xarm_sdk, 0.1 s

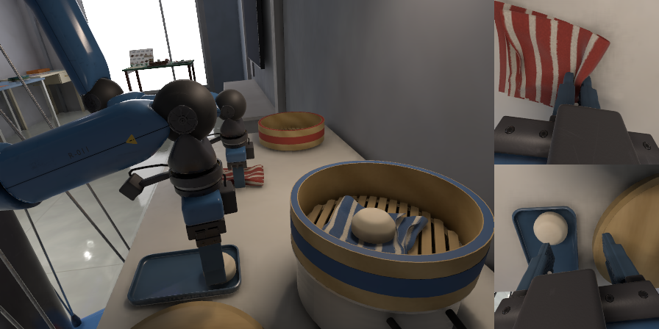R 435 -181 86, 0 0 -100, 21 -98 0, 68. L 466 186 14, 0 15 -99, 4 -99 -15, 11. Base. Camera 512 -518 390, -3 91 -42, 100 -1 -9
right.set_servo_cartesian([435.2, -180.7, 85.9, 179.8, -0.1, 12.2])
right.set_gripper_position(611)
left.set_servo_cartesian([465.7, 186.3, 14.3, -171.4, -0.2, 2.0])
left.set_gripper_position(97)
base.move(0.0, 0.0, 0.0)

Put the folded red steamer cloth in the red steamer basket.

right.set_servo_cartesian([435.7, -180.2, 85.8, 179.8, -0.1, 12.2])
left.set_servo_cartesian([465.2, 189.3, 16.0, -171.4, -0.2, 2.0])
left.set_gripper_position(56)
base.move(0.0, -0.1, 0.0)
